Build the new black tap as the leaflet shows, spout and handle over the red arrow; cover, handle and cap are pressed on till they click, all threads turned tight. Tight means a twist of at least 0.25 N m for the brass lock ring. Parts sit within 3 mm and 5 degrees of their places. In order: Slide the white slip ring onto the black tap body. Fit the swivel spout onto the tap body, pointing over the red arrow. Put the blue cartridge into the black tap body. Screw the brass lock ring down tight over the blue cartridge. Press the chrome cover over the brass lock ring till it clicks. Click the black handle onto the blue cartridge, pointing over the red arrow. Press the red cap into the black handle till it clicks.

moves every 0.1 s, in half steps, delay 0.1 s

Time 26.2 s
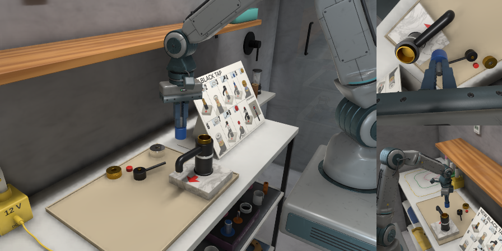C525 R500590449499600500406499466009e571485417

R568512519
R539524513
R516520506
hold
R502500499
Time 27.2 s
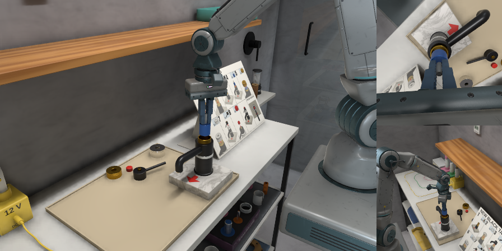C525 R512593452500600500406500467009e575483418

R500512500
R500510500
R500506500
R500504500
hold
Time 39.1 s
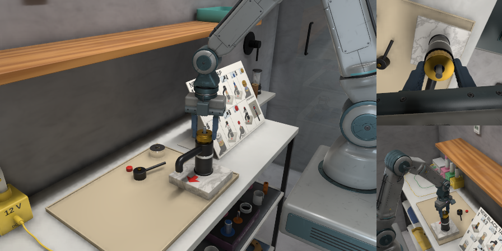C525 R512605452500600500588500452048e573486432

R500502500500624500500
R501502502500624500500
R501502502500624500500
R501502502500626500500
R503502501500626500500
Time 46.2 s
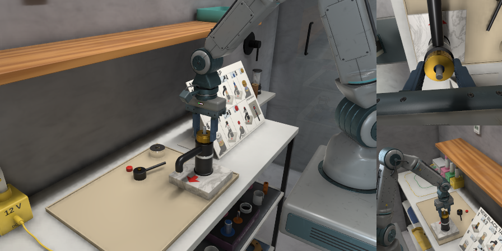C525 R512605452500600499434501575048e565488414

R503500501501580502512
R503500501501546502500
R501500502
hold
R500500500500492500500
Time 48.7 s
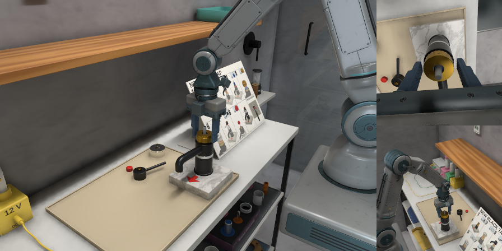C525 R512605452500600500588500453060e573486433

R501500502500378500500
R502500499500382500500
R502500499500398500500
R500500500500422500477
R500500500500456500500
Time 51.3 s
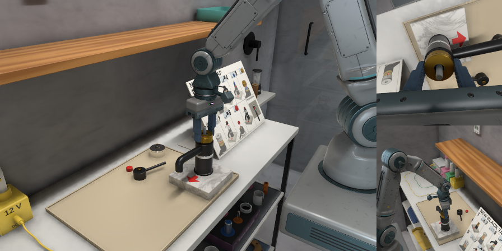C525 R512606453500600500414500449048e568486423

R503500501500624500500
R503500501500626500500e489504468
R503500501500626500500
R503500501500624500500
R503500501500620500500
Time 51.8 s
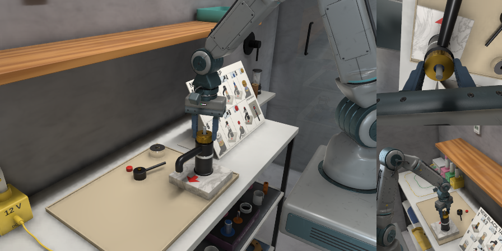C525 R512606453500600500414500551048e566487416

R503500501500604500500
R501500502500580500512
R501500502500546500500
R500500500
hold
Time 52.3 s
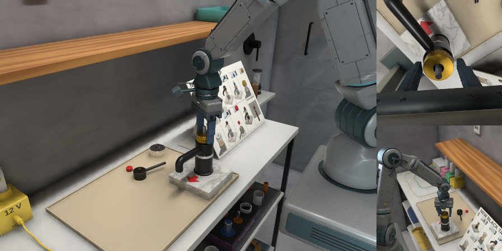C525 R512606453500600500466500594060e564488412

R500500500500492500500
R500500500500452500500
R500500500500408500500
R500500500500382500500
R500500500500378500500
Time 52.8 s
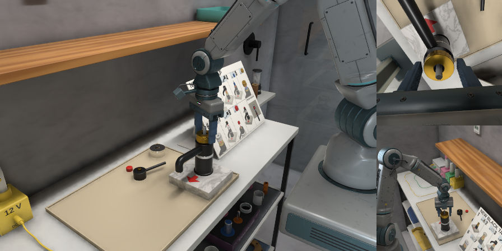C525 R512606453500600500432500573060e566487415

R497498499500376500500
R498498501500376500500
R500500500500376500500
R500500500500378500500
R499500498500378500500
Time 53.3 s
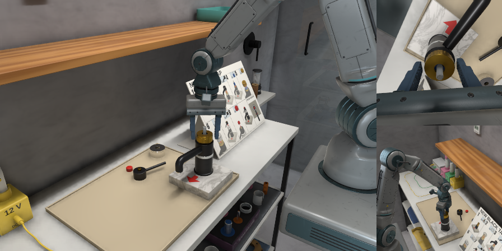C525 R512606453500600500403500476060e568486422

R499500498500378500500
R500500500500376500500
R500500500500376500500
R500500500500376500500
R499500498500378500500e506500513
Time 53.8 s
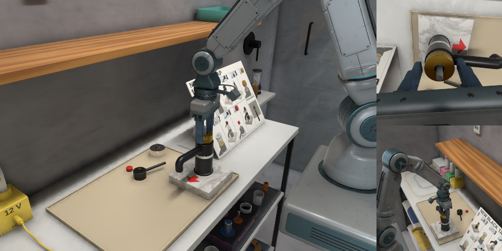C525 R512606453500600500473500404060e571486428

R500500500500378500500
R502500499500376500500
R502500499500376500500
R502500499500378500500
R500500500502378499500
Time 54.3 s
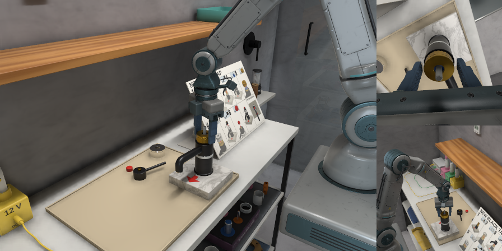C525 R512606452500600499571500430060e572486432

R500500500501376502500
R500500500500376500500
R503500501500380500500
R500500500500398500500
R500500500500422500477
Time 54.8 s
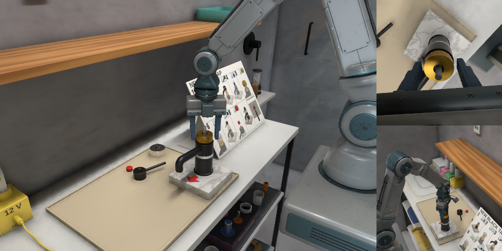C525 R512606452500600500597500526060e574486437

R500500500500456500500
hold
R502500499500498500500
hold
hold
R500500500500542500500
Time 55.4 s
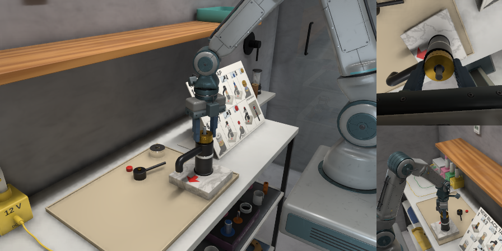C525 R512606452500600500586500551048e575486438

R500500500500584500500
R500500500500614500500
R500500500500622500500
R500500500500628500500
R500500500500628500500
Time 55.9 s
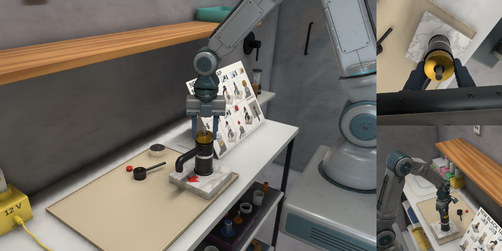C525 R512606452500600500597500475048e573486434

R500500500500628500500
R500500500500628500500e490498474
R501500502500630500500
R501500502500630500500
R501500502501630502500
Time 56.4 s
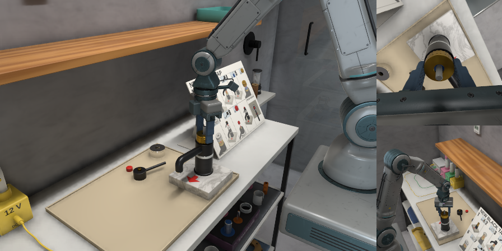C525 R512606452500600500521500402048e571486428

R501500502501628502500
R503500501501628502500
R503500501500628500500
R503500501500628500500
R503500501500630500500
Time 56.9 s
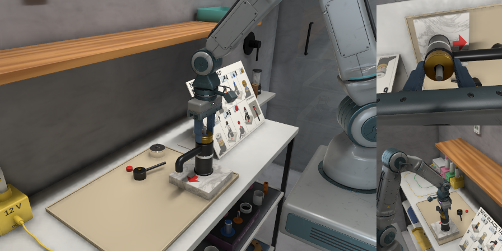C525 R512606453500600500422500437048e569486423

R503500501500630500500
R503500501500628500500e488504470
R503500501501628502500
R503500501501626502500
R503500501501610502500
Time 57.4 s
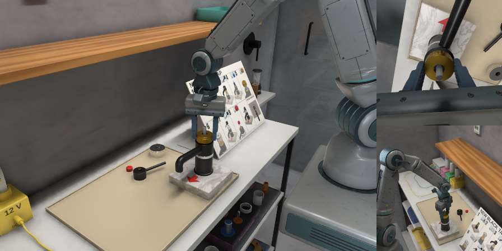C525 R512606453500600500409500541048e566487416

R503500501501590502500
R501500502501568502500
R501500502500554500500
R501500502500546500500
R501500502500544500500
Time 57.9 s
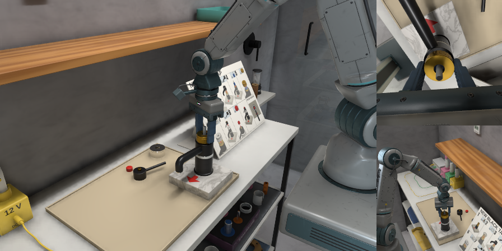C525 R512606452500600499453500588048e564488412

R501500502500544500500
R500500500500486500500
hold
hold
hold
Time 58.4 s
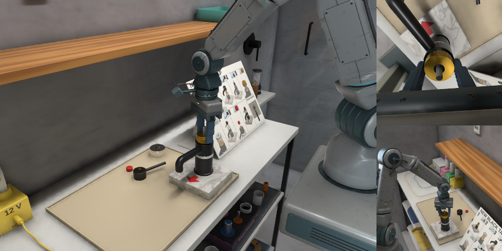C525 R512606452500600499459500591048e564488412

hold
R500500500500496500515
hold
R500500500500496500500
hold
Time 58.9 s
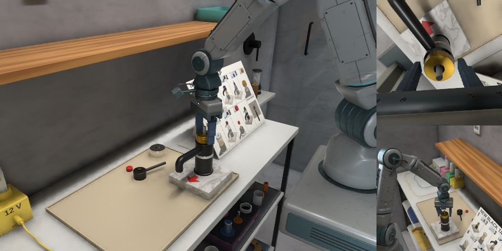C525 R512606452500600499458500591063e564488412

hold
hold
R501476502
R501452502
R497436504
R490440507500500500516
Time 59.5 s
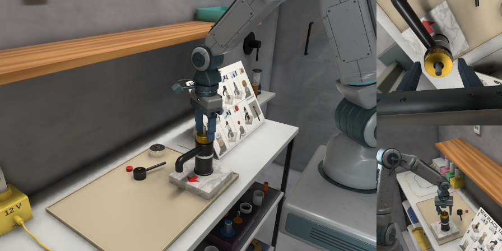C525 R512600453500600500457500590063e569486412

R469456519
R450478534
R430514548
R419546558
R421572561500494500500
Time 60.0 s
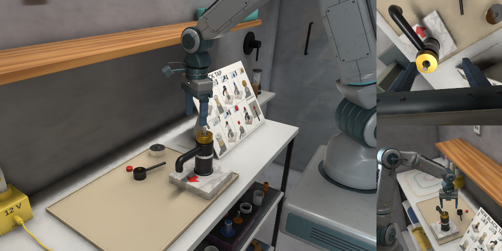C525 R501595460500600499457501590079e558492415

R429588564501486502500
R443596566501480502500
R451600569501478502500
R448592573501476502500
R439582573501476502500
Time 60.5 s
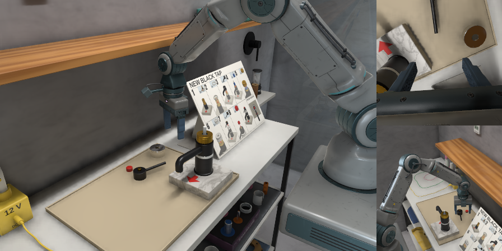C525 R485617476500600499445501584079e536511428

R435564564501478502500
R440550552501484502500
R456536534501490502500
R474530519501494502500
R488518508
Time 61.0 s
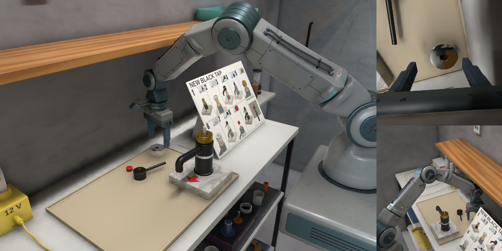C525 R472631489500600499434500575079e527527438

hold
R500500500500500500500
hold
R500500500
R501508502
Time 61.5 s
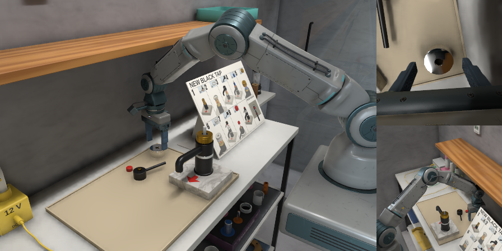C525 R471632490500600500433500574079e527528439

R503526501
R504538498
R502538499
R502528499
R500518500
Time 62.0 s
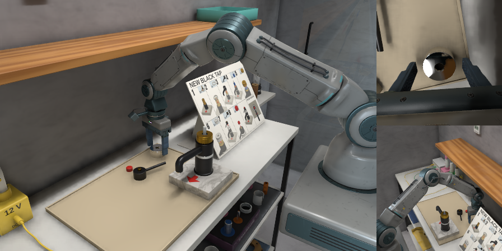C525 R472639490500600500433500574079e525532440

R500508500
R500502500
hold
R500500500500500500464
hold
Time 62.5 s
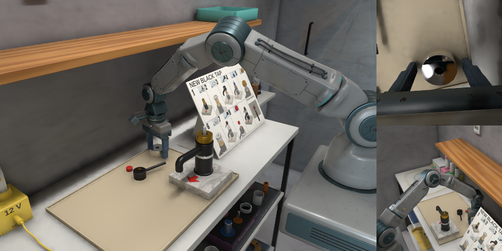C525 R472641490500600500433500574079e525532440

hold
hold
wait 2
R505476496500492500500
R511450490502482499500
R530422475500462500500
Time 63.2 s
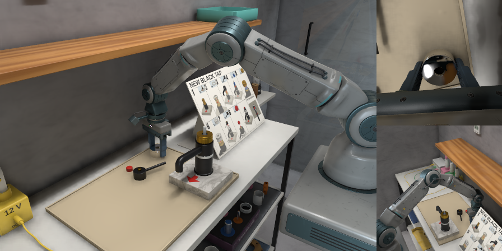C525 R472638489500600500431500572055e527529439

R551412458500446500500
R568408446500430500500
R574408441499420498500
R571408440499412498500
R568404442499408498500
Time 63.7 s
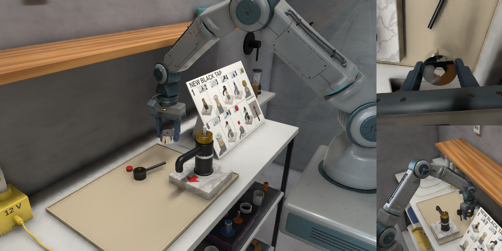C525 R486617478499600500403499526055e544504433

R565402441499408498500
R563402437501412497500
R563408435499420498500
R562420434499430498500
R560448439499448498500
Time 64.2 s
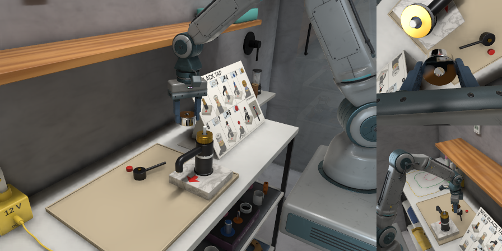C525 R502593463499600500411499454055e570486427

R555480443499466498500
R540508459499482498500
R522520476
R509518491
hold
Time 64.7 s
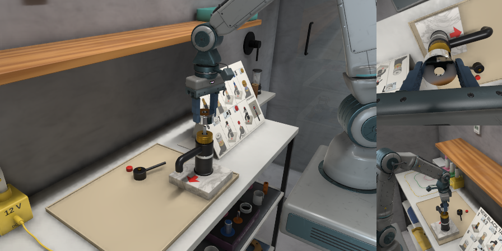C525 R512591453500600500423500436055e579482424

hold
hold
hold
R500518500
R500536500
R500542500
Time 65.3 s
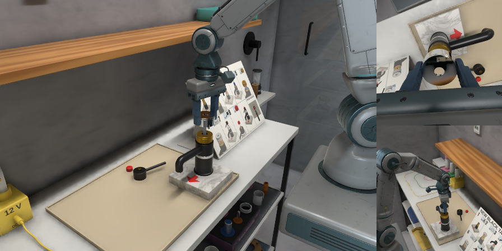C525 R512594452500600500423500436055e577483424

R498530501
R500518500
R500514500
R500510500
R500508500
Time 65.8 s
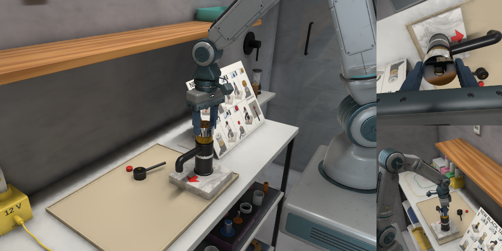C525 R512600452500600500423500436055e573484425

hold
hold
hold
R500516500
R500530500
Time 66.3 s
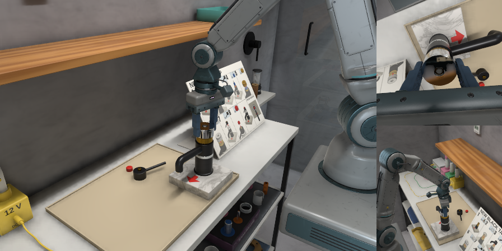C525 R512602452500600500423500436055e572485425

R501536502
R501526502
R502520499
R502524499500500500500
hold
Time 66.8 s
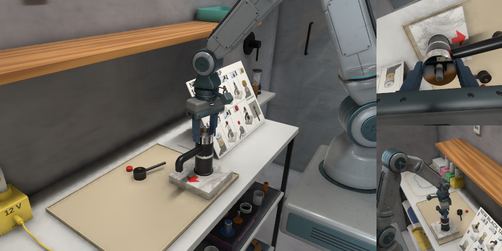C525 R512606452499600500423500436055e569486426

hold
hold
R502510499
R502502499
R502498499
R502496499
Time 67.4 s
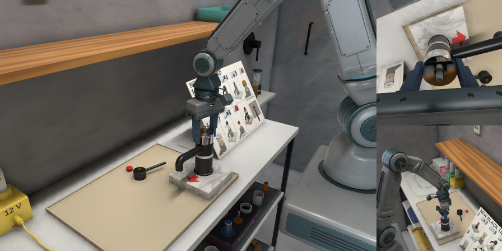C525 R512606452499600500423500436055e570486426

hold
hold
hold
R502498499499500498514
hold
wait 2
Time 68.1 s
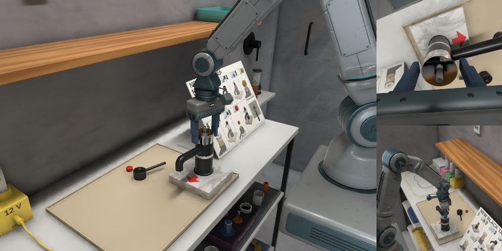C525 R512606452500600500423500436069e570486426

hold
hold
R500476500
R498450501500498500500
R494430501501492502500
R485430500500482500467
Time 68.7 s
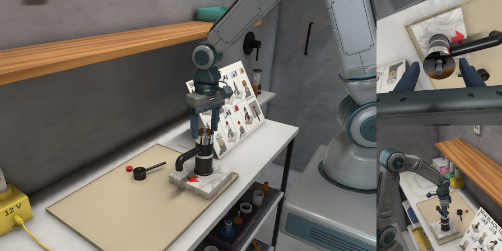C525 R512598452500600500424500435069e575484425

R456444496500462500500
R427464494500440500500
R406502493500418500500e434528509
R400534494500404500500
R404558494502394499500
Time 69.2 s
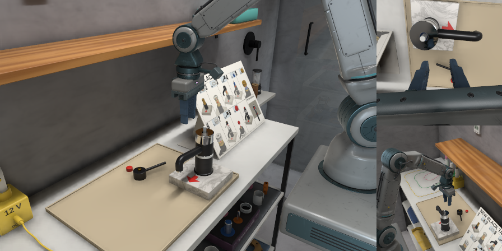C525 R495593451500600500470500405036e566488426

R413566499500392500500
R421574501500390500500
R421576506500390500500
R420582509501390502500
R420582513501394502500
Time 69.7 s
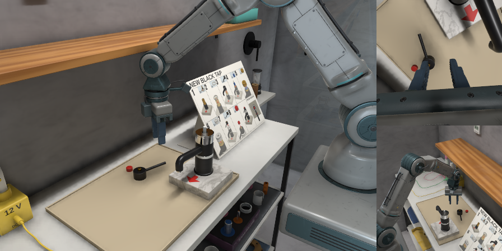C525 R474611452501600500559500419036e546503437

R430582515501408502500
R440574513500424500500
R461562507500448500500
R480546505501468502500
R494524501501486502500
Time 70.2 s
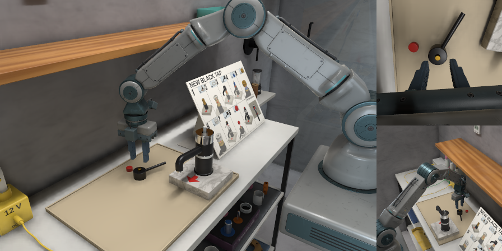C525 R461628454501600500594500465036e534520445

R500508500
hold
hold
hold
R499508498
R498518496
